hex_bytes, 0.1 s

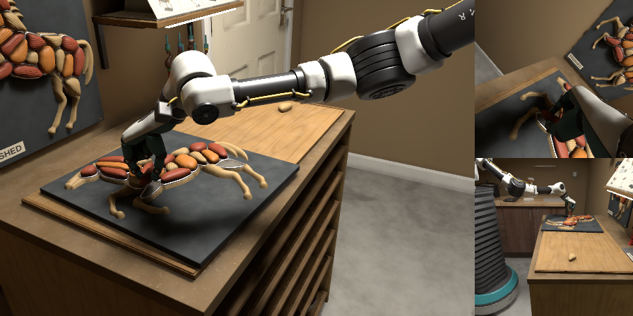R -182 394 669, 0 100 0, -98 0 22, 6, tips 16 32 124, 16 61 125, 7 45 63, -10 43 56, -22 42 51. Base. Camera 471, -1 47 88, 100 1 0

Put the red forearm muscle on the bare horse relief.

7EC7FE83E800800800FFF800800800800800800800800800800800800800800800800800800
